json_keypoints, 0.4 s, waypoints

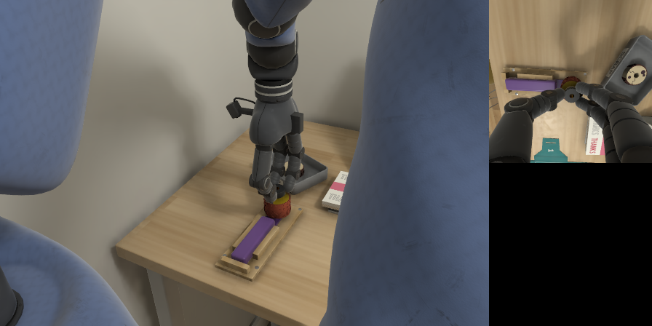R 559 200 73, 0 0 -100, 98 20 0, 18, tips 0 -21 176, 15 18 178, -15 20 178. Camera 33 -228 553, 61 58 -53, 66 -75 -6
{"arm": {"points": [559.1, 199.8, 193.1, 540.5, 196.3, 73.1, 577.4, 203.7, 73.1], "thumb": [0.0, -20.9, 175.7], "index": [15.2, 18.2, 177.7], "middle": [-15.2, 20.1, 177.9]}}

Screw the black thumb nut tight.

{"arm": {"points": [559.8, 202.9, 193.3, 549.3, 207.3, 73.3, 569.4, 197.7, 73.2], "thumb": [0.0, -11.6, 172.3], "index": [15.2, 12.2, 175.9], "middle": [-15.2, 11.4, 175.3]}}
